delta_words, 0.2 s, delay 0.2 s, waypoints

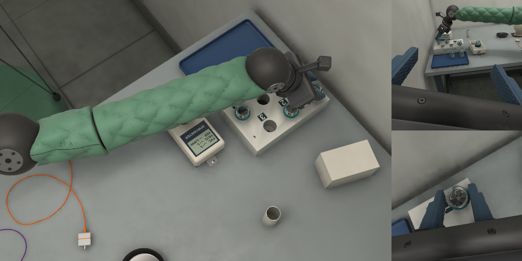R 254 988 513, 62 76 21, 32 1 -95, 35. L -218 811 968, 54 7 -84, -81 31 -49, 110. Camera 1076, -1 92 38, 100 1 0

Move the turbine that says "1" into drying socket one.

R down 24 away 1 close 9 L right 0 tipaway 0
